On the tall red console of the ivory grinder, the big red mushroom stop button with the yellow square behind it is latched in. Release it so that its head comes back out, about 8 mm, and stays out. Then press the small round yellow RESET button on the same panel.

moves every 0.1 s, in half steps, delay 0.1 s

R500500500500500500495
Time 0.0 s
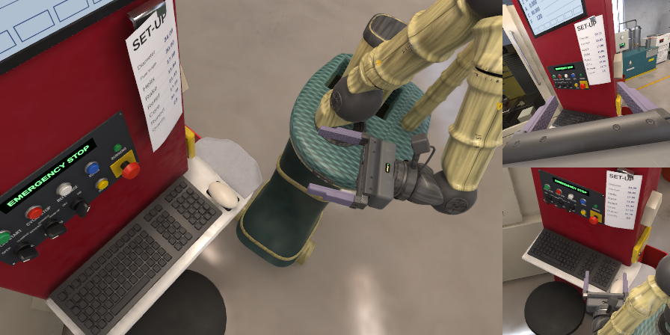C562 R546619321403507525525501597110e591551350

R489506498499502498500
R472514495498504497486
R450524492498508494500
R433534489496510491489
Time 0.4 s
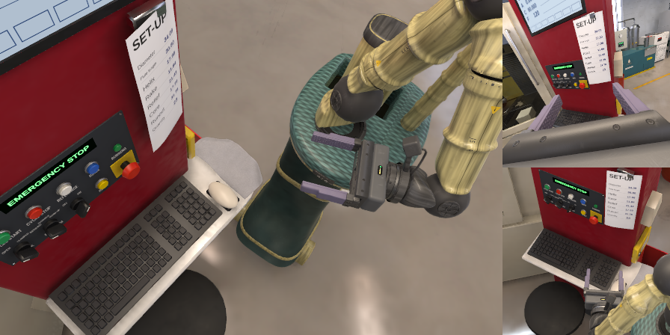C562 R544620320404508527527501596094e591552349

R422540487495514489500
R415542487495514489487
R409544486495514489500
R407546487493514487489
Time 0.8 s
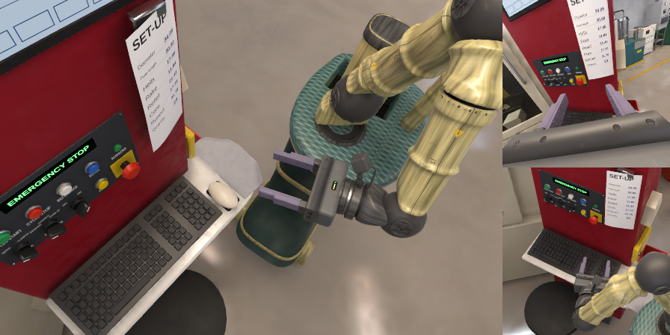C562 R525630317409517537538502593070e586554340

R407546490493514487500
R408546495493514487500
R406546496493514487500
R406544499495514489500
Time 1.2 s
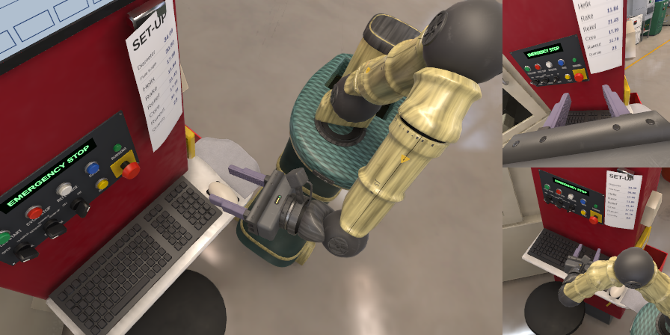C562 R504640315415527546548502588059e576560330

R408544502495514489500
R409542506492514489500
R413538516492514489500
R420534522495512489500
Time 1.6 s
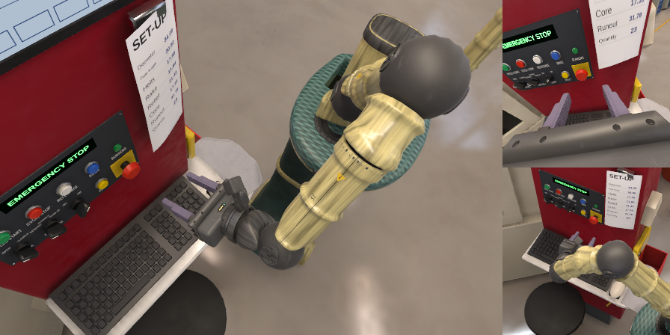C562 R484649315424536554558501581059e564567322

R437526525497510492500
R456518521497506495500
R476508515498504497500
R491502509
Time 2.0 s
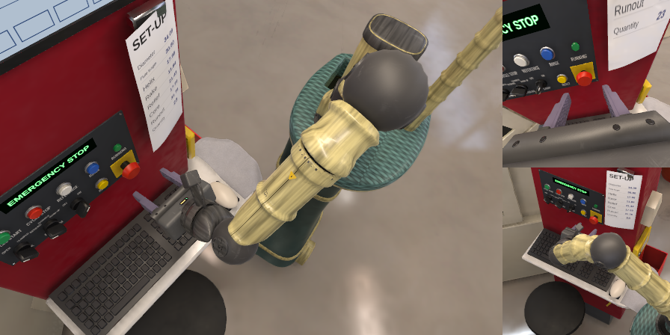C562 R471655320430542558564500577059e554572319

hold
hold
hold
hold
R482508513
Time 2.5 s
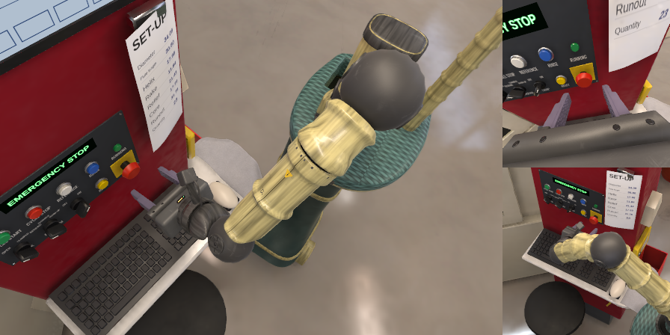C562 R471655321430542558564500577059e553572320

R463516527
R454518535
R457514533
R470510526
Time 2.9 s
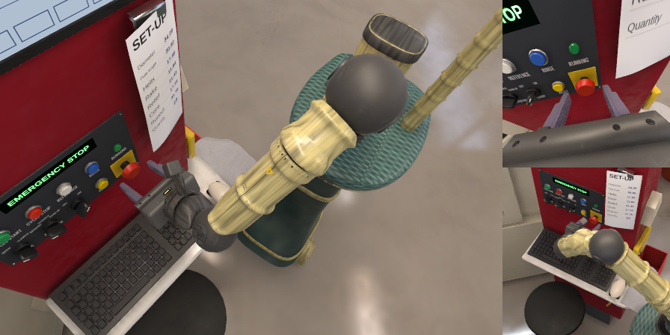C562 R463658326430542558564500577059e549574320

R483506517
R491502509
hold
hold
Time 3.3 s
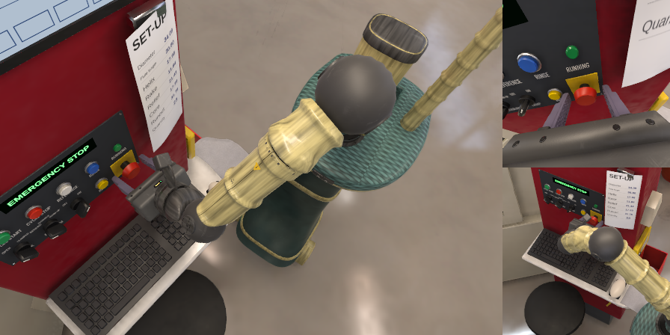C562 R459659329430542558564500577059e546576320

R502500499500500500477
hold
hold
hold
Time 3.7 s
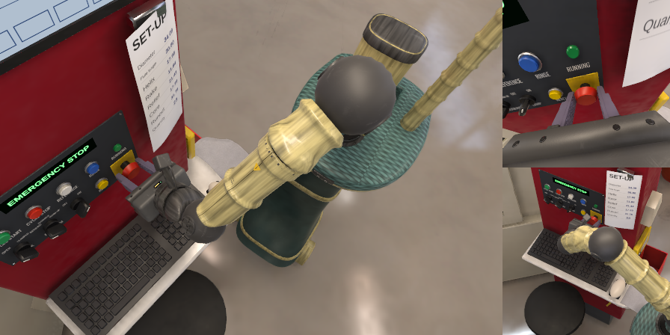C562 R459659329430542558564500577039e546576320

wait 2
R504498499
R507498495
R510498493
R513498491
R515498490
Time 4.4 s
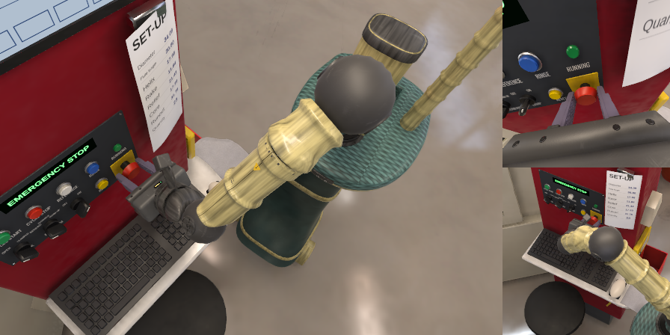C562 R459659329430542558564500577039e546576320

R518498487
hold
hold
R505500497499502498506
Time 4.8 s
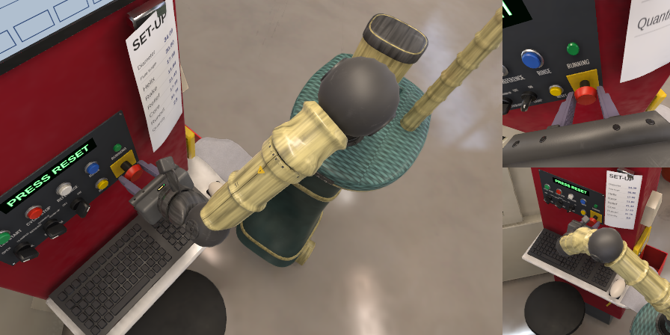C562 R461659328430542558564500577040e547576319

hold
hold
hold
R507500495500500500513
R508500494
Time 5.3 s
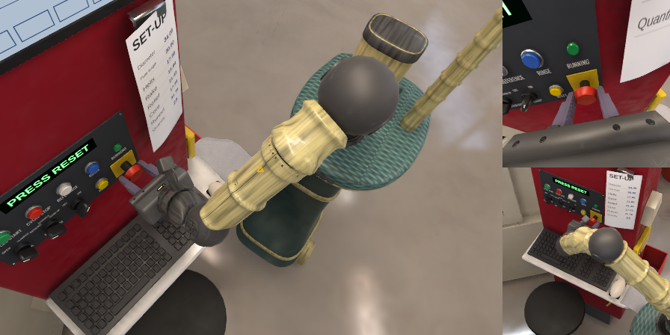C562 R461659328430542558564500577039e547576319

R515498490
R518498487
R521500478
R523500467500500500460
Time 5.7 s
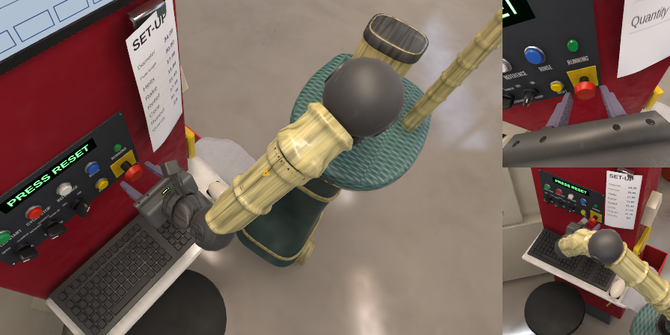C562 R464659326430542558564500577052e548575319

R510500459500500500460
R493502456500500500460
R473502463
R462502471
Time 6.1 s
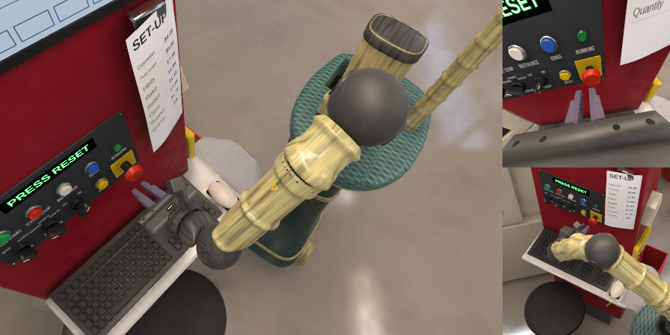C562 R466660317430542558564500577006e549577316

R453502489
R450500506
R456500517
R467500519
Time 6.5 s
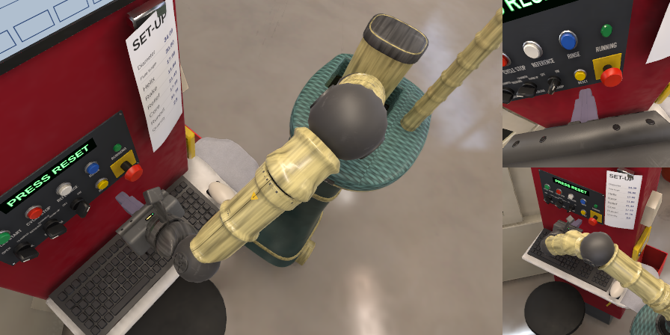C562 R457660314431542558564499577000e544582314

R476500517
R478498518
R483500517
R488500514
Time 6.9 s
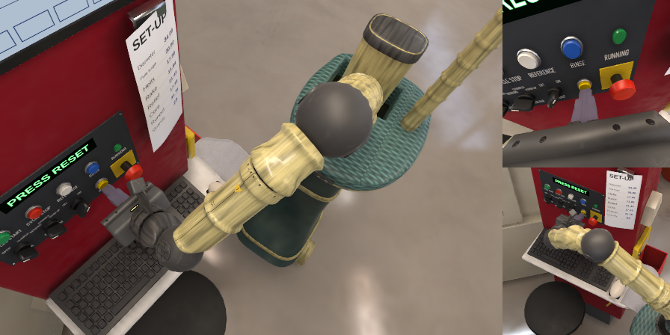C562 R450660318431542558564500577000e540583315

R488500514
R488500514
hold
hold
R501500502
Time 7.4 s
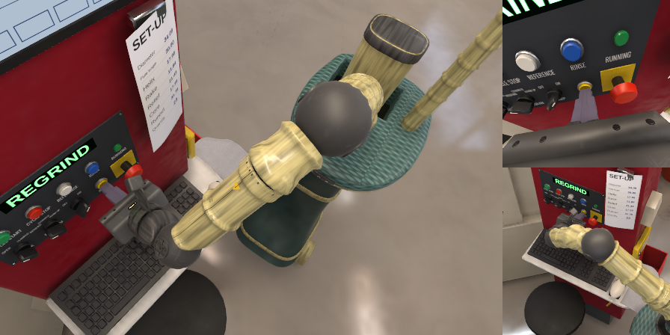C562 R450660318430543558564500577000e540583316

R515500490
R533498474
R555496453500500500540
R569490441500500500540
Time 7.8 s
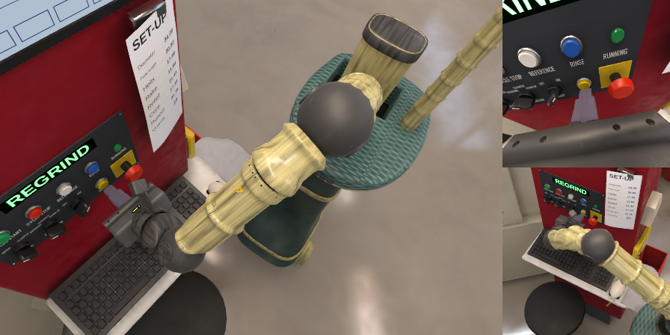C562 R453660316431542558564500577000e542583314

R570486440500500500540e535492487
R562484446498500501540e532494490
R554486454498500501540e529496489
R540490467500502500538e520500490
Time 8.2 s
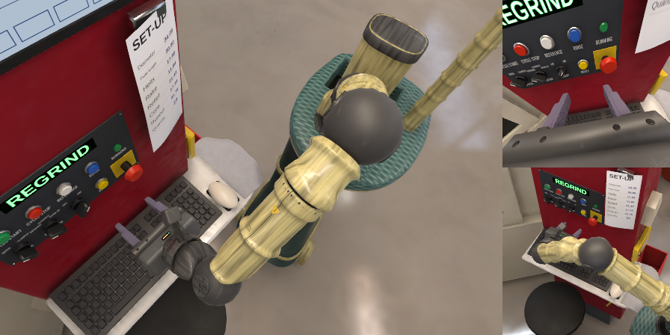C562 R468658304430542558564500577072e550581312

R525492480e513500493
R510498490e505500497
R503498498
hold
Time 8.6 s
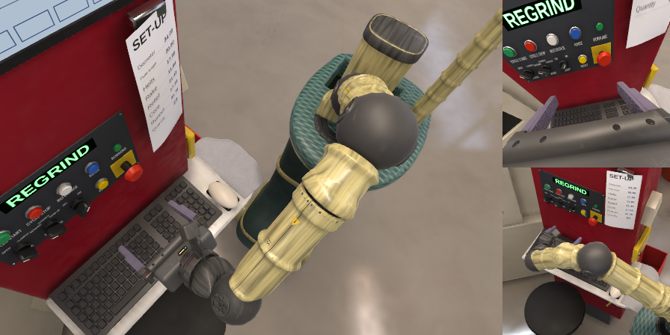C562 R474656298431543558565500576110e553581310

hold
hold
hold
hold
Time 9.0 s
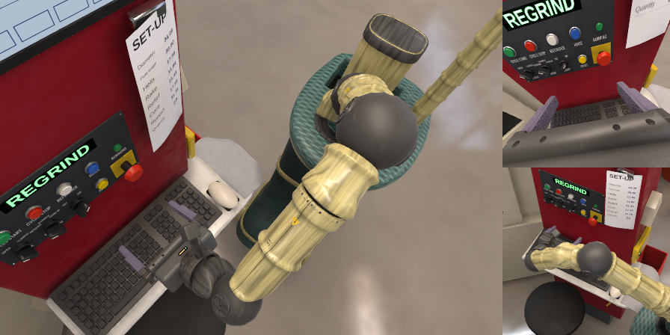C562 R474656298431543558565500576110e553581310

hold
hold
hold
hold
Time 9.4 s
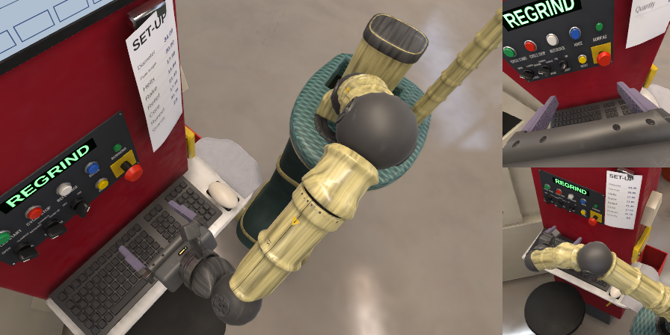C562 R474656298431543558565500576110e553581310

done
